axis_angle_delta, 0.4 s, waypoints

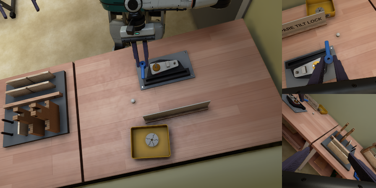R 333 -396 235, 71 44 -54, 69 -60 42, 128. L 476 173 113, 44 8 -89, 18 -98 0, 27. Base. Camera 867 346 867, -31 -19 -93, -17 97 -14

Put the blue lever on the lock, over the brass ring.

right position: 0.0 0.0 0.0; rotation: -0.74 0.13 -0.66 0.1
left position: -2.1 5.1 1.2; rotation: 0.23 -0.90 0.37 5.7; gripper: 0.0
base: 0.0 0.0 0.0
